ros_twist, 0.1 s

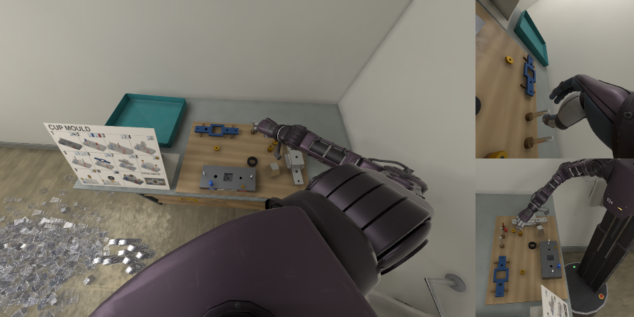R 433 -322 164, 44 -19 -88, 82 48 31, 30, tips 12 18 104, 20 61 105, 5 60 106, -8 34 56, -18 33 50. Base. Head -28 62. Camera 106 -33 722, 42 -22 -88, -47 -88 0

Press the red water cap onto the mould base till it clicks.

twist: {linear: {x: 0.059, y: -0.218, z: -0.065}, angular: {x: 0.19, y: 0.37, z: -0.35}}
gripper: {position: 0.030}
thumb: {thumb_x: 0.000, thumb_y: 0.000, thumb_z: 0.000}
index: {index_x: 0.000, index_y: 0.000, index_z: 0.000}
middle: {middle_x: 0.000, middle_y: 0.000, middle_z: 0.000}
ring: {ring_x: 0.000, ring_y: 0.000, ring_z: 0.000}
little: {little_x: 0.000, little_y: 0.000, little_z: 0.000}
cmd_vel: {linear: {x: 0.000, y: 0.000}, angular: {z: 0.00}}
head: {pan: 0.00, tilt: 0.00}
